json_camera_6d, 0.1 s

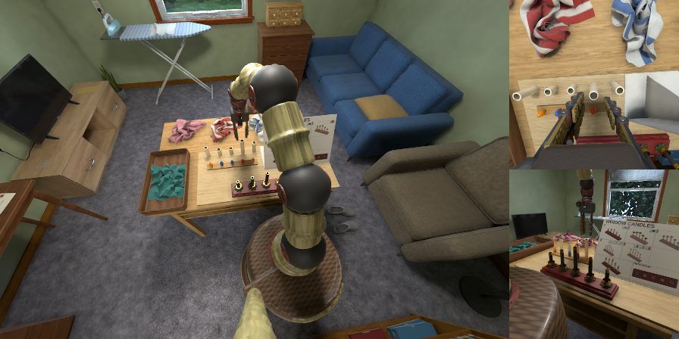R -76 -201 987, 0 52 85, 99 -10 7, 41. Camera 925, 0 -52 -86
{"arm": {"position": [-0.076, -0.201, 0.987], "rotation": [-0.119, -0.848, 0.516, 0.993, -0.099, 0.066], "gripper": 0.041}}

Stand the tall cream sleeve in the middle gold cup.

{"arm": {"position": [-0.077, -0.199, 0.991], "rotation": [-0.119, -0.852, 0.510, 0.993, -0.097, 0.070], "gripper": 0.041}}
